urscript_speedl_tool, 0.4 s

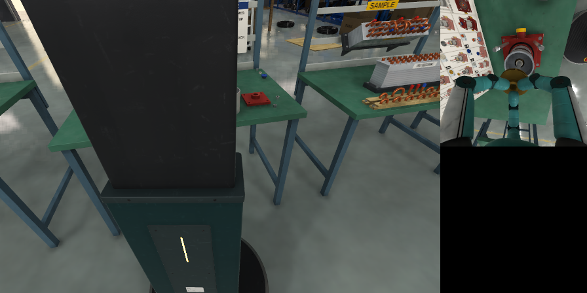R -206 290 1038, -4 99 14, -38 12 -92, 15, tips 0 -17 136, 14 8 136, -12 7 137. Base. Camera 1328, -2 62 79, 100 3 0

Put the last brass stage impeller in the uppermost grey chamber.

speedl(in_tool([0.005, 0.005, 0.032, 0.03, 0.01, 0.01]), a=5)
rq_move(255)
set_thumb([0.000, 0.000, 0.000])
set_index([0.000, 0.000, 0.000])
set_middle([0.000, 0.000, 0.000])
set_base([0.000, 0.000, 0.000])
